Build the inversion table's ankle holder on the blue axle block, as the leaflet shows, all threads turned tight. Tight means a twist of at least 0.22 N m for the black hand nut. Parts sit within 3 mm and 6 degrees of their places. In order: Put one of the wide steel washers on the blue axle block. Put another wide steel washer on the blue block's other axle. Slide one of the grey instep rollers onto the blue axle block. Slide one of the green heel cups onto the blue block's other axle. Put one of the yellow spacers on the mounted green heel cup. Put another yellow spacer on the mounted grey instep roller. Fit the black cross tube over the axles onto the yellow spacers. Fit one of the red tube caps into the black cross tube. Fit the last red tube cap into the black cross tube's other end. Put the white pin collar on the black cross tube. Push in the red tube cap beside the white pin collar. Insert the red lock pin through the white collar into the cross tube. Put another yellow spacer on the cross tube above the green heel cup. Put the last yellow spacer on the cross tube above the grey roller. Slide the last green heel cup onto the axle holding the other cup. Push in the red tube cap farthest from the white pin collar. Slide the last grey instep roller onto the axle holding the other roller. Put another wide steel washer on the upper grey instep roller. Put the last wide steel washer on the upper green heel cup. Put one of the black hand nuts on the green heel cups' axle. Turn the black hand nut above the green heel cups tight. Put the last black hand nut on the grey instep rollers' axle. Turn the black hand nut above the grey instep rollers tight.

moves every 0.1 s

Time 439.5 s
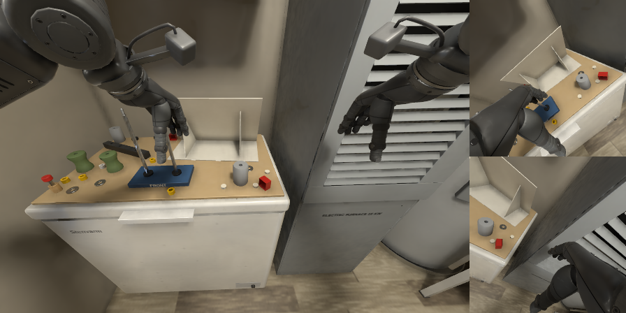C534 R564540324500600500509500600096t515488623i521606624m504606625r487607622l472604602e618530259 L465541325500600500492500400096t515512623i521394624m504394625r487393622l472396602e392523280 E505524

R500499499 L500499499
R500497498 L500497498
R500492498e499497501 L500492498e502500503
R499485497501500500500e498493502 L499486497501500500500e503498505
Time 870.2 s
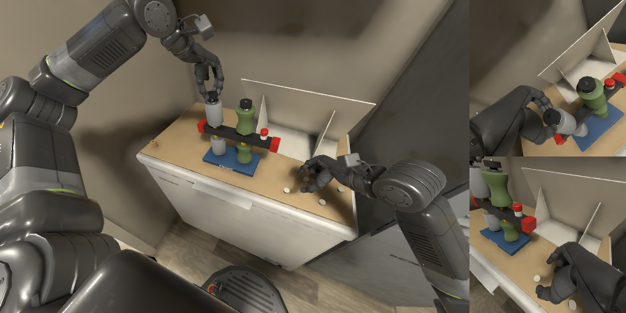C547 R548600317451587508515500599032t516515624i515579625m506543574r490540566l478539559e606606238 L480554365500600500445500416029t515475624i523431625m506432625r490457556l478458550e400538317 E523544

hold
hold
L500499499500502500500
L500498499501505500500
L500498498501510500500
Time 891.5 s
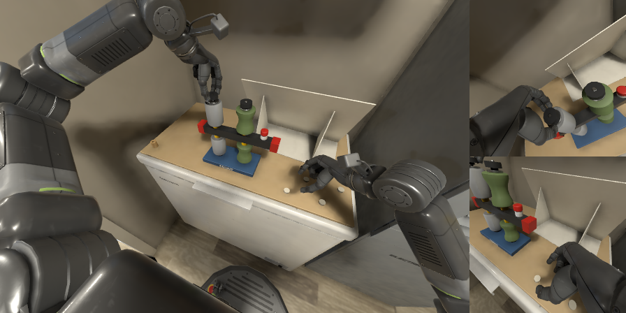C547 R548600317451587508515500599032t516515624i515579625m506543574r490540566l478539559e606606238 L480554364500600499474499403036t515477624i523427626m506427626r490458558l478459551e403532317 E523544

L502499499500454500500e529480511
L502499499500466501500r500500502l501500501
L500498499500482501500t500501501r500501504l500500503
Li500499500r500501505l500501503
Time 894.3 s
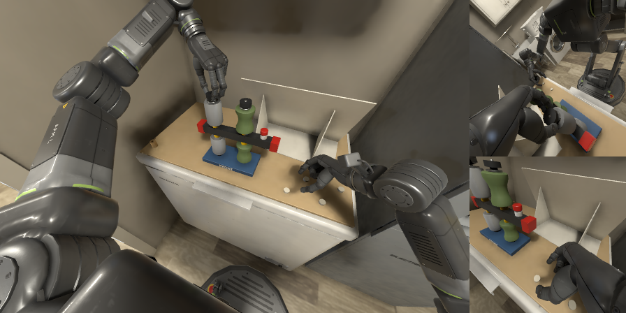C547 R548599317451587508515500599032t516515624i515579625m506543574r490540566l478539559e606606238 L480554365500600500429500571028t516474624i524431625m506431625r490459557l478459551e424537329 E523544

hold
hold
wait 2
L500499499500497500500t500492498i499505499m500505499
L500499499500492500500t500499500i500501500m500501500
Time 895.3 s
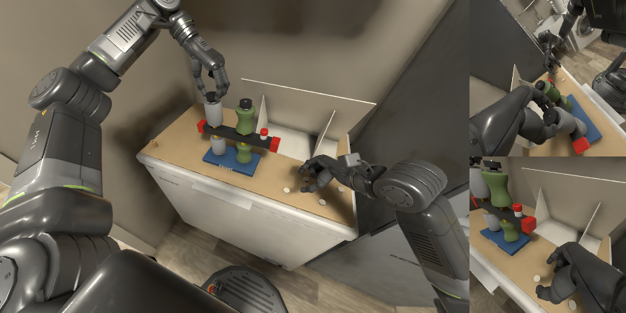C547 R548599317450587508515500599032t516515624i515579625m506543574r490540566l478539559e606606238 L480554365499600500405499531033t516477624i525429626m507428626r490458556l478458551e412538324 E523544

L500498497501444500500e460500476
L501498497500443499500t500501500
L502498497500444499500
L502499498501444499500t499500500i499499500r500501502l500501501
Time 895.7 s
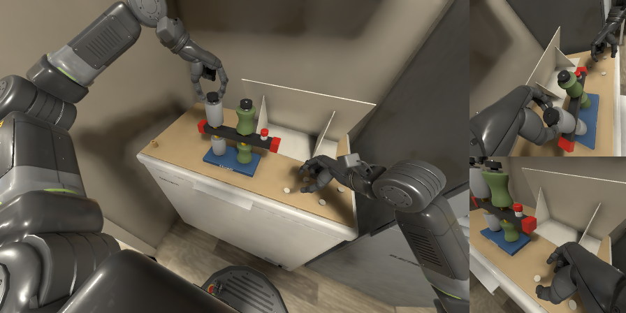C547 R548600317451587508515500599032t516515624i515579625m506543574r490540566l478539559e606606238 L480554365499600499412499452037t516479624i525427626m507426626r490458556l478458551e400538317 E523544

L502499498501444500500i499500500e498487495
L502498498500443500500t499501500r500501506l501502505
L502498499500443500500r500501504l501501504
L502498499500445500500l501501506e528478512
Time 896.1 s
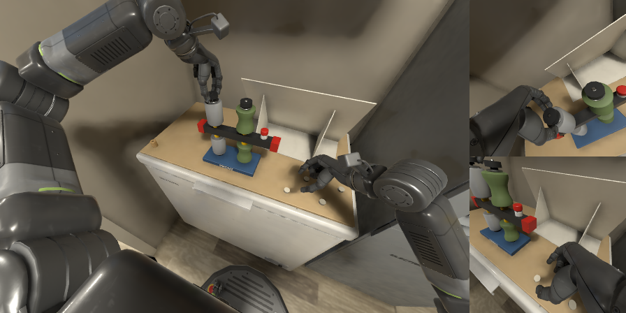C547 R548599317451587508515500599032t516515624i515579625m506543574r490540566l478539559e606606238 L480554364500600499474499403038t515479624i524427626m507426626r490460561l479460555e403531317 E523544

L502499499500454500500r500500502l500501504
L501498499500466500500r500500502
L500499499500481501500r500500502l500500502
Lr500500502
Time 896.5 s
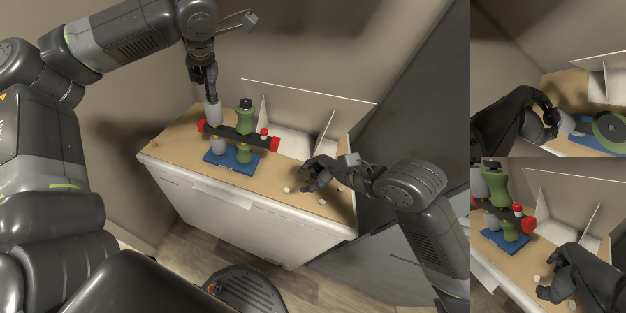C547 R548599317451587508515500599032t516515624i515579625m506543574r490540566l478539559e606606238 L480554364500600500524500403038t515479624i524427626m507426626r490460564l478461559e412525321 E523544

Lr500500502
Lr500500502
Lt500498501i500504500m500504500
L501499498500501500500t500496501i500506500m500506500
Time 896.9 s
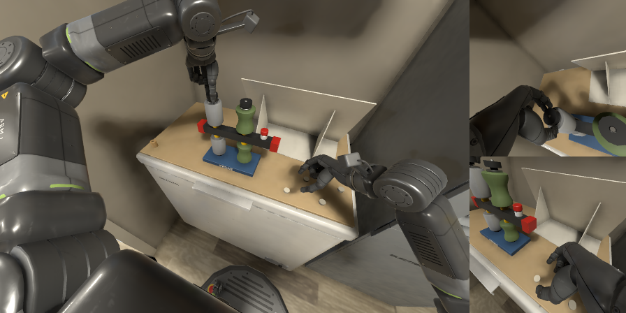C547 R548599317451587508515500599032t516515624i515579625m506543574r490540566l478539559e606606238 L480554364500600500525500403035t515479625i524429626m507428626r490460566l478461560e412525321 E523544

L501499498500503500500t500495500i500506500m500506500
L500499498500506500500t500493499i500501499m500501499
L500499498500512500500t500498499i500503499m500502499
L500499498500525499500t500492498i499506498m500505498r500500499l500500499
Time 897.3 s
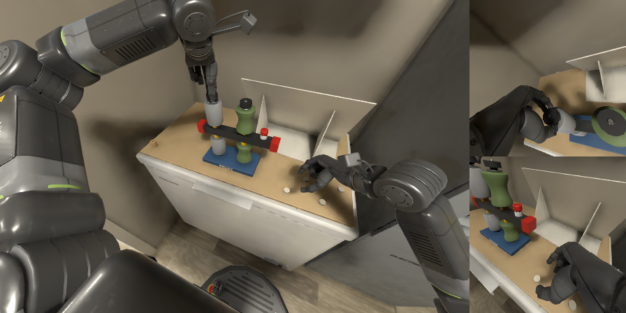C547 R548599317451587508515500599032t516515624i515579625m506543574r490540566l478539559e606606238 L480554364500600500512500401031t516476625i524430625m507429626r490460566l478461560e410526320 E523544

L500499498500537499500t500486496i499510498m500509497r500500497l501500497e475513489
L499499498500547500500t500482496i498511498m499510497
L499498498500552500500r500500497
L499498499500554500500t500483496r500500497l501500498
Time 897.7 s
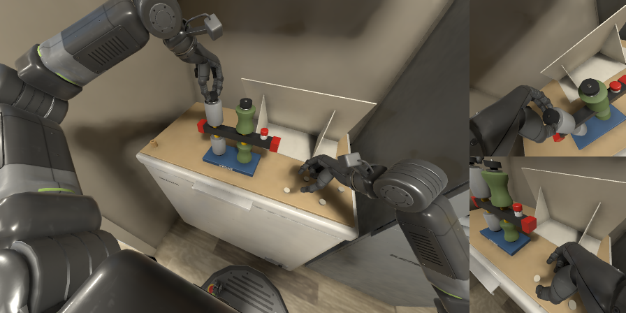C547 R548599317451587508515500599032t516515624i515579625m506543574r490540566l478539559e606606238 L480554364499600499446499416028t516474625i524431626m506430625r490460563l479461557e400533316 E523544

L499499499500555500500i499511497m500510497l500500498
L499499500500555499500r500500497l500500498e501509503
L499499500500555499500r500500497l500500498
L499499500500555500500
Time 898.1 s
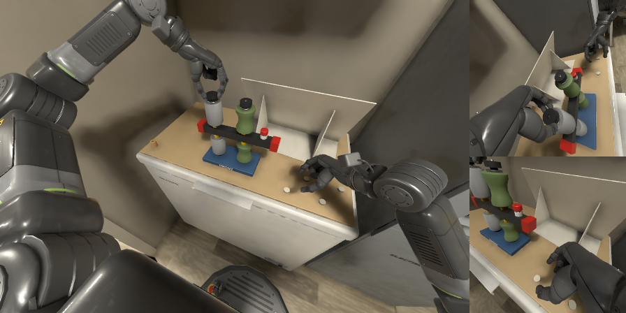C547 R548599317451587508515500599032t516515624i515579625m506543574r490540566l478539559e606606238 L480554364499600500405499470028t516474625i524432626m506431625r490460560l479460554e401537317 E523544

L500499500500555500500r500499498l500499498
L500499500500555500500e539498522
L500499500500554500500
L500499500499545500500t499483495r499499499l500499499
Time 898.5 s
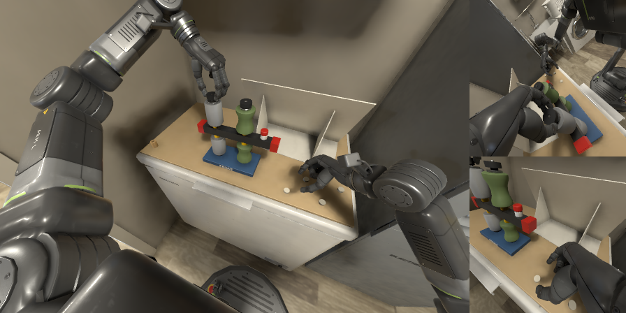C547 R548599317451587508515500599032t516515624i515579625m506543574r490540566l478539559e606606238 L480554365500600501411500546028t516474625i524431625m506431625r491459558l479460552e415538326 E523544

L500499500499534500500
L500498499500519500500
L500498499500507501500r500499499l500499499
hold
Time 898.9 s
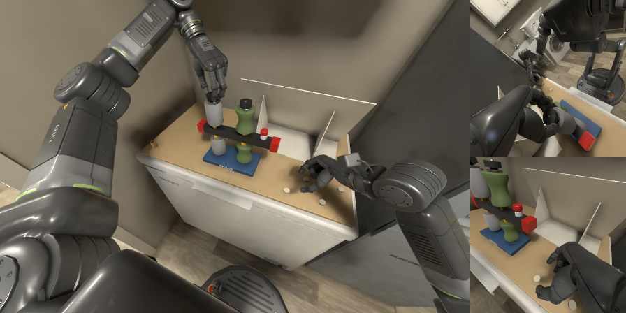C547 R548599317451587508515500599032t516515624i515579625m506543574r490540566l478539559e606606238 L480554365501600500430500571028t516474624i524432625m506431626r490459557l478458552e424537329 E523544

hold
L500499499500497501500t499487497i499508498m500507498r500499500
L500499499500492501500t500496499i500503499m500502499r500499500
L500498499500478500500t500501500i500499500m500499500r500501500e479500493
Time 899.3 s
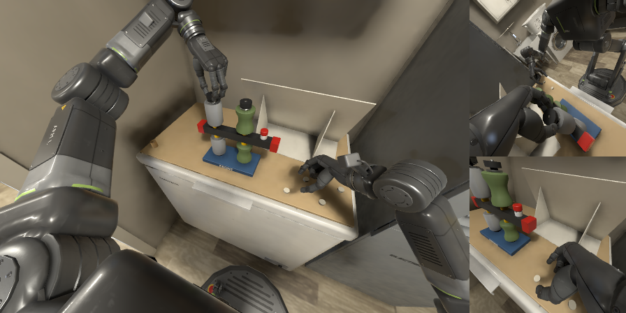C547 R548599317451587508515500599032t516515624i515579625m506543574r490540566l478539559e606606238 L480554365500600500424500565030t515475625i525431625m506430626r490457556l478458551e423537329 E523544

L500498499500464500500t501501500i500498500m500499500r500501500
L499498498500452500500t501501500i499498500m500498500
L499499498500447500500t501502500i499498500m500498500e457503478
L500499498501444500500t500504500i500497500m500497500
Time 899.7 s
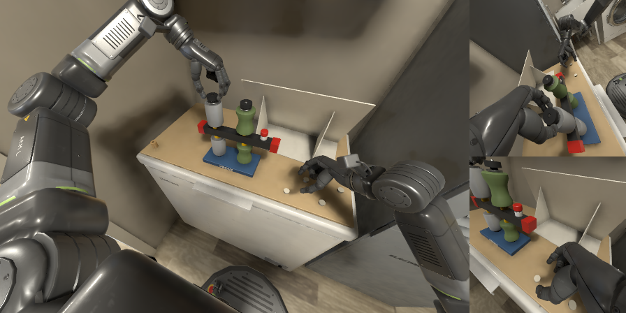C547 R548600317451587508515500599032t516515624i515579625m506543574r490540566l478539559e606606238 L480555365499600500400499502035t516477625i524428626m506427626r490458556l478458551e408539322 E523544

L501499497501444500500i500497500m500497500
L502498497500445499500t500502500m500499500e478493482
L502498498500446499500t500501500i499500500r500501504l501502502
L501498498500445500500i500501500l500501503
